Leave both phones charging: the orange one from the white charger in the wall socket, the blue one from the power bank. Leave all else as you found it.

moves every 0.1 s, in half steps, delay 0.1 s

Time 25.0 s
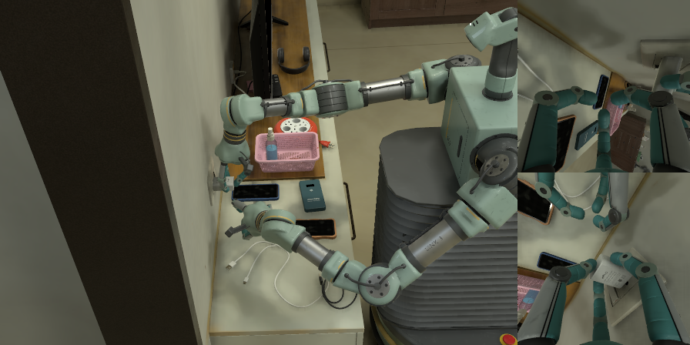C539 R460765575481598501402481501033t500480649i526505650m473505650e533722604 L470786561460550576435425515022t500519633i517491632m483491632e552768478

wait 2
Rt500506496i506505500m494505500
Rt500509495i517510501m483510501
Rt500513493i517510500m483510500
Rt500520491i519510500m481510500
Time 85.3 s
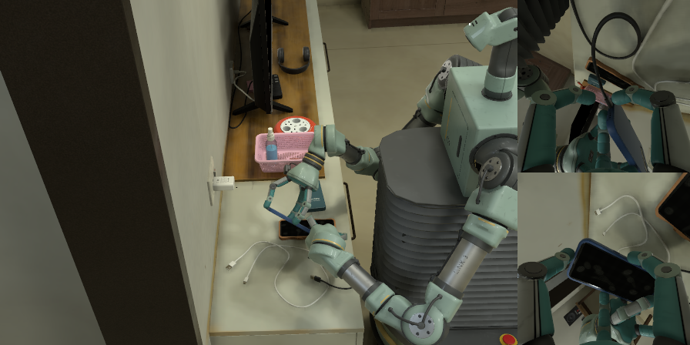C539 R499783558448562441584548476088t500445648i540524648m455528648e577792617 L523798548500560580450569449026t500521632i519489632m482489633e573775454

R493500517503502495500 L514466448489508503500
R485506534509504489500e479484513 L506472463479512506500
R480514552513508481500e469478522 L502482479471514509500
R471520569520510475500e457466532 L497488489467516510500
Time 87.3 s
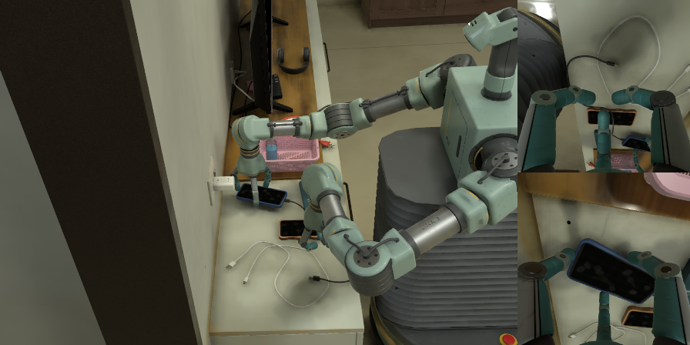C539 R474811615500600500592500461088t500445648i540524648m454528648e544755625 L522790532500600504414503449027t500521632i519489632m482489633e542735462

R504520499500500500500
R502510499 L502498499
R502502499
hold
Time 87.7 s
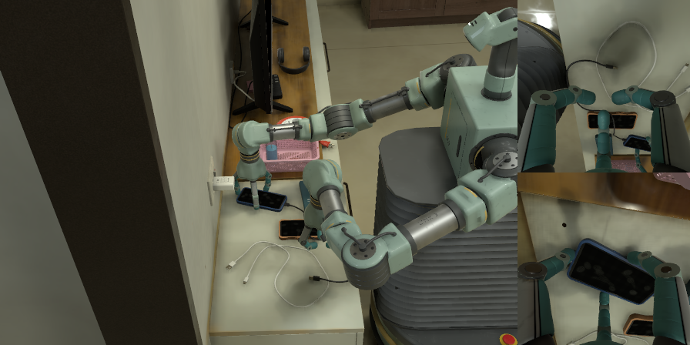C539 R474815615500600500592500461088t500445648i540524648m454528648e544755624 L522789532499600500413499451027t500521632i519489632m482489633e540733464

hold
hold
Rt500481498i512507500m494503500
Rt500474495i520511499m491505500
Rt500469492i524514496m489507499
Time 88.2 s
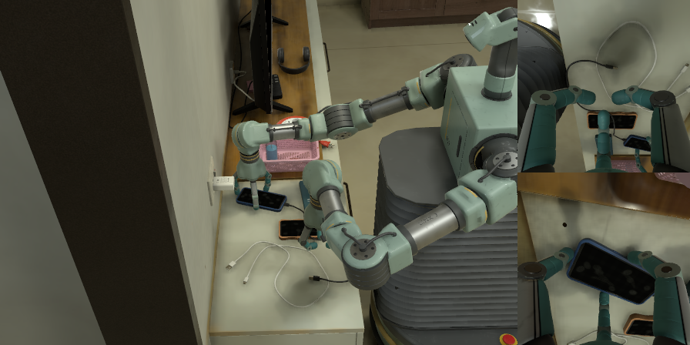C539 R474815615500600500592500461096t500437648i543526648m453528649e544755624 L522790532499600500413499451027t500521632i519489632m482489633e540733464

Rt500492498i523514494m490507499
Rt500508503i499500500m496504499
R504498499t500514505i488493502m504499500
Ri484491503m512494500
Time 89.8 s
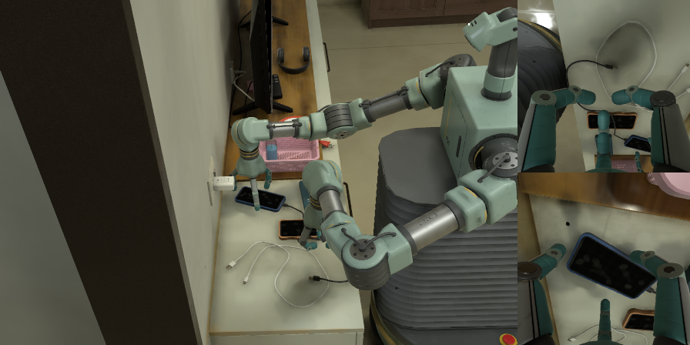C539 R474810615500600500592500461115t500432647i544528648m436541645e544755625 L522790532499600500413499451027t500521632i519489632m482489633e540733464

R504454499t500503500i505501500m513489502
Rt500503500i502499500
Rt500502500
Rt500502500m502498500
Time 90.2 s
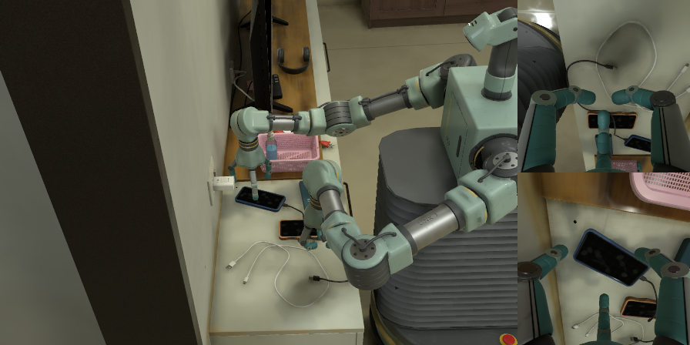C539 R474803615500600500592500461106t500435647i550529647m449531647e543753626 L522790532499600500413499451027t500521632i519489632m482489633e540733464

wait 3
R504496499
R506496498
hold
hold
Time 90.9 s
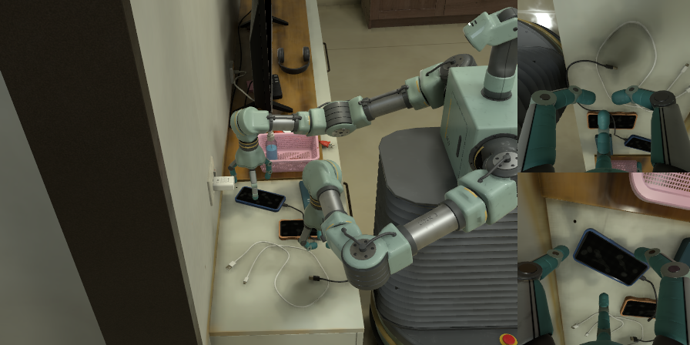C539 R474803615500600500592500461104t500436647i550529647m450529647e543753626 L522790532499600500413499451027t500521632i519489632m482489633e540733464

hold
Rt500513500i497498499m503498500
Rt500515500
hold
hold
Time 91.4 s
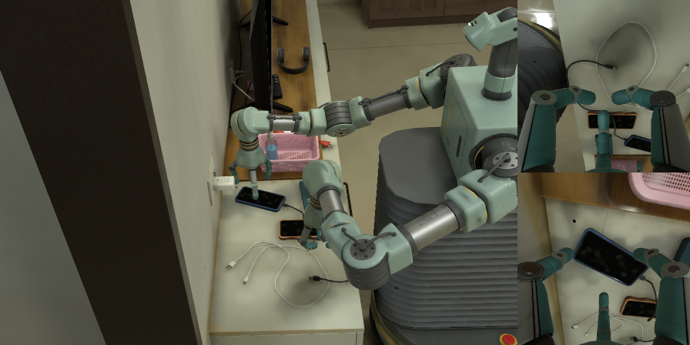C539 R474803615500600500592500461094t500446647i548528646m452528647e543753626 L522790532499600500413499451027t500521632i519489632m482489633e540733464

hold
hold
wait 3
R510496499500490500500 L502502499500494500500t500499499i498501499m502501499
R518496497500480500500 L501508498500486500500t500496498i494503497m506503497
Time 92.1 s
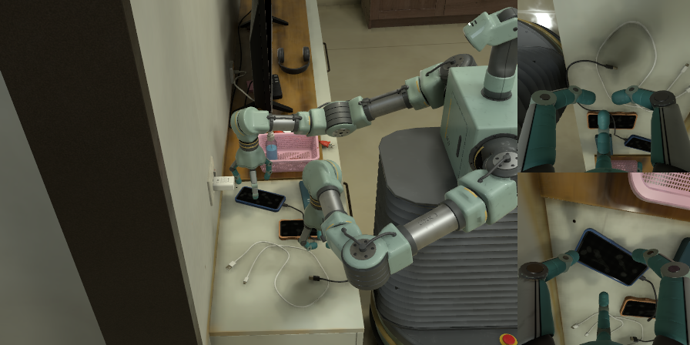C539 R474803615500600500592500462089t500451647i547527646m452528647e543753626 L522790532499600500413499450027t500521632i519489632m482489633e540733464

R528496496500470500500 L499514496500480500500t500498499i498501499m503501499
R534496494500462500500 L499514496500478500500t500496498i495503497m506503497
R538496495500458500500 L499514496500478500500t500501502i502499502m497499502
R539498492500456500500 L501514496500478500500t500502502m497499502
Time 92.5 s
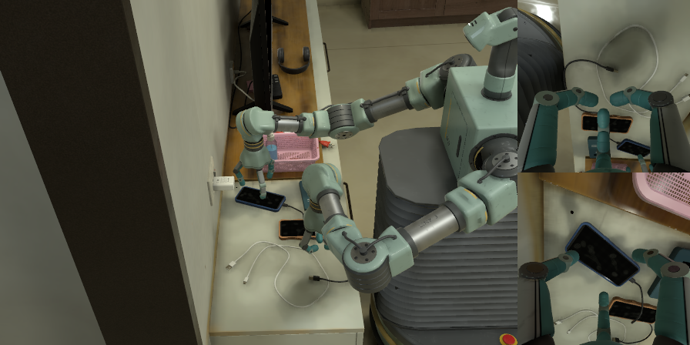C539 R479803614500600500598500480089t500451647i547527646m452528647e546757628 L521792531500600500419500441017t500518631i514492630m487492630e541735464

R539498492500456500500 L499514496500478500500
R538496493500456500500 L499514496500480500500
R538496495500456500500 L499514496500480500500
R538496495500456500500e516510531 L499512496500478500500
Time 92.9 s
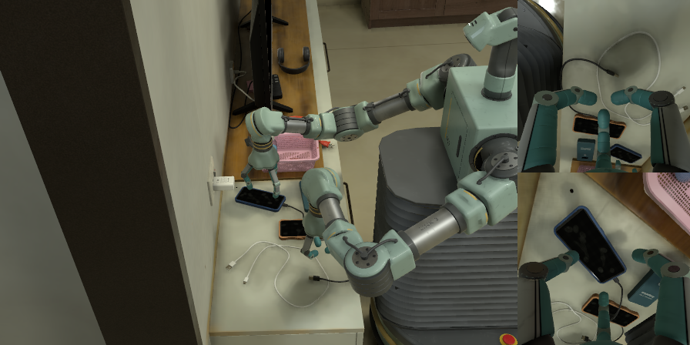C539 R485803613500600500600500507089t500451647i547527646m452528647e550762631 L521795531500600500428500431023t500520633i517490632m483490633e542738464

R540498494500456500500e515502542 L499512496500478500500
R538496493500456500500e513494544 L501514496500478500500
R538498493499456498500e512492540 L501514496500478500500
R538498493499456498500e511492536 L499514496501478502500
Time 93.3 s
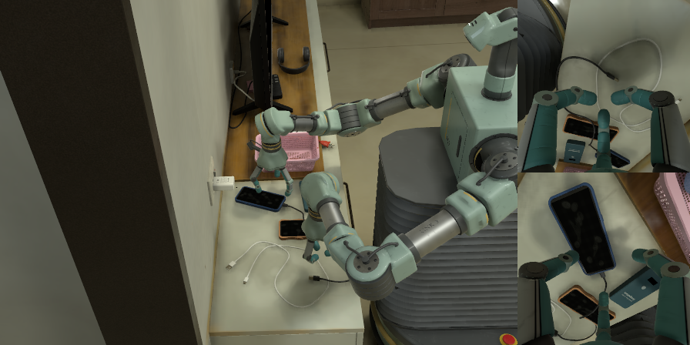C539 R492803612499600501594500533089t500451647i547527646m452528647e553764638 L521798530500600500438500422023t500520633i517490632m483490633e543741463

R538498495499456498500e512496532 L499514496501478502500
R538496495498456501500e513498530 L499514496500480500500
R538496493498456501500e513496530 L499514496500480500500e504508499
R538496493499456498500 L499514496500480500500e502504499
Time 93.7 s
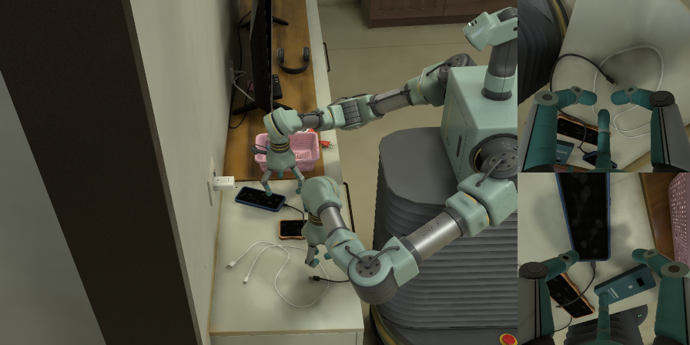C539 R498803611500600500582500558089t500451647i547527646m452528647e556763645 L520801529500600500449500414023t500520633i517490632m483490633e544744463

R538498493499456498500 L501514496500478500500e503506497
R538498493499456498500 L500514494500478500500
R538498493500456500500 L501514496500478500500
R538498495500456500500 L499514496500478500500
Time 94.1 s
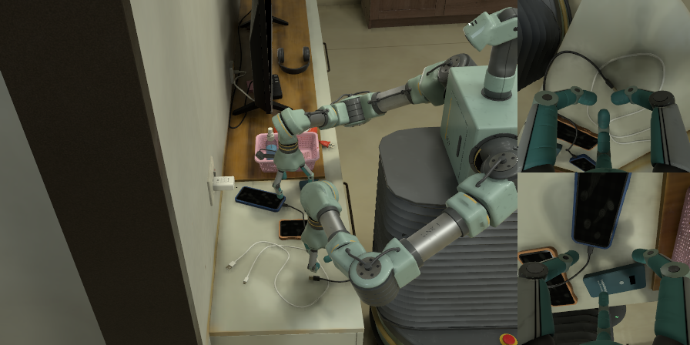C539 R504803609500600500563500578089t500451647i547527646m452528647e558763650 L520804528500600500460500408023t500520633i517490632m483490633e545745463

R538496495500456500500 L499512496500478500500
R538498493500456500500 L499514496500478500500e504508499
R538498493500456500500 L499512496500480500500e502504499
R538498493500456500500 L499512496501482502500e501500498
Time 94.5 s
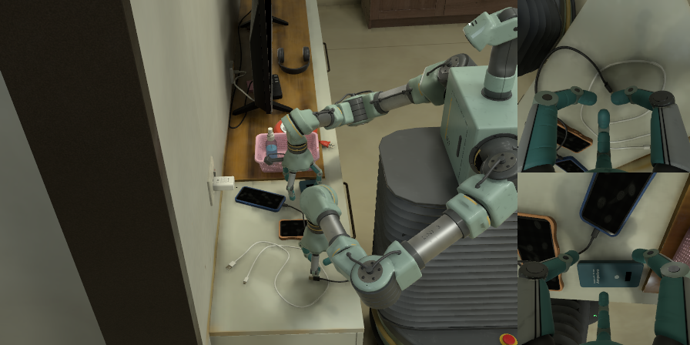C539 R511803608500600500540500592089t500451647i547527646m452528647e561764652 L520807528500600500473500404023t500520633i517490632m483490633e546747463

R538496493500456500500
R538496493499456498500 L501502498500494500500
R536498494499456498500
R534498494500460500500
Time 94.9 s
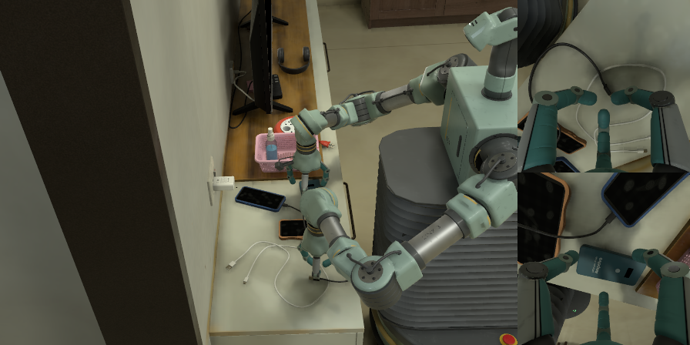C539 R517803607500600500514500599089t500451647i547527646m452528647e564766654 L519808527500600500480500402023t500520633i517490632m483490633e546747462

R528498496500466500500
R522498496500474500500e508512498
hold
R508498498
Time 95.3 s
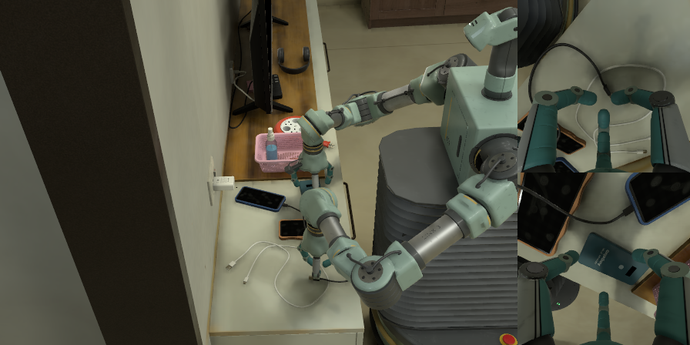C539 R522803606500600500493500600089t500451647i547527646m452528647e566767656 L519808527500600500480500402023t500520633i517490632m483490633e546747462

R502496499500498500500
hold
hold
R500510492 L500520500t500499500m501500500
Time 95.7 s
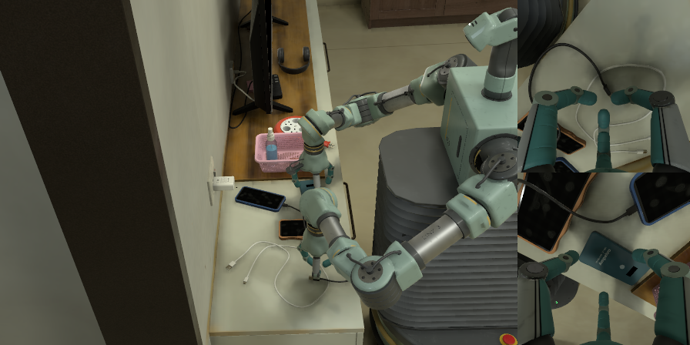C539 R522803606500600500492500600089t500451647i547527646m452528647e566768656 L519808527500600500480500402023t500520633i517490632m483490633e546747462

R500526485 L500542500
R500538487 L502554499
R502542493 L502546499
R502538499 L502532499
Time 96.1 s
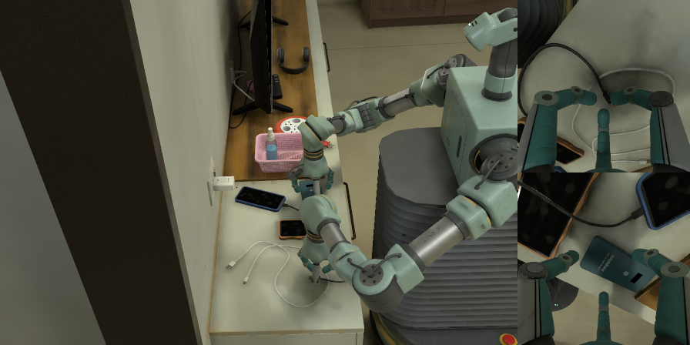C539 R522808604500600500492500600089t500451647i547527646m452528647e567771653 L519815527500600500480500402022t500519633i517490632m484490633e547751463

R502534501 L502520499e503506503
R501528504 L500510500e499500502
R502520506 Le498496501
R500510506
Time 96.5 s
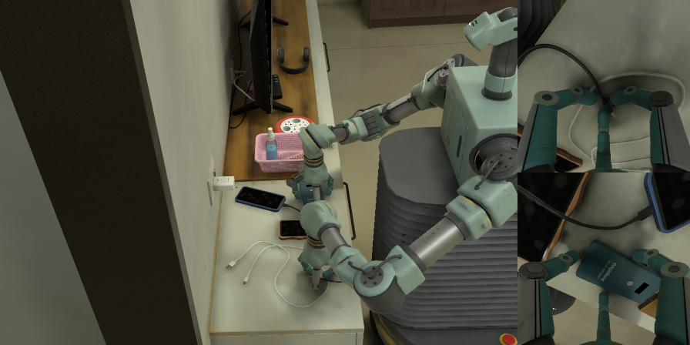C539 R522815605500600500492500600089t500451647i547527646m452528647e571777649 L519819527500600500480500402022t500519633i517490632m484490633e548753463

Li499500500
hold
Rm502500499
R502498499
Rm502500499
Rm499500500
Ri500500501
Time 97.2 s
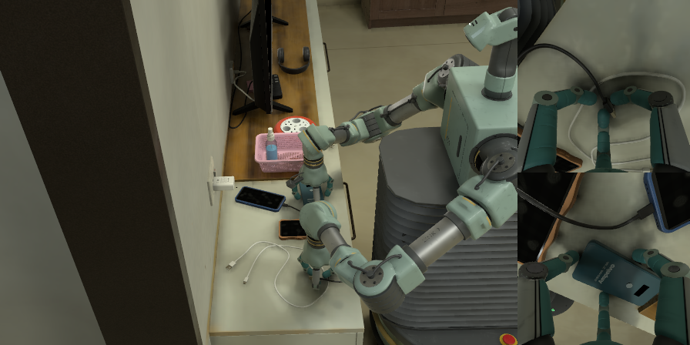C539 R522816605500600500492500600088t500451647i547527646m454527646e573778648 L519819527500600500480500402022t500519633i517490632m484490633e548752463

R500498500 Li499500501
hold
Ri500500501
Li499500500
Ri501500500
Ri502501500
Ri503501499 Lt500495500i495503500m504503500
hold
Ri504501499 Lt500495500m504503500
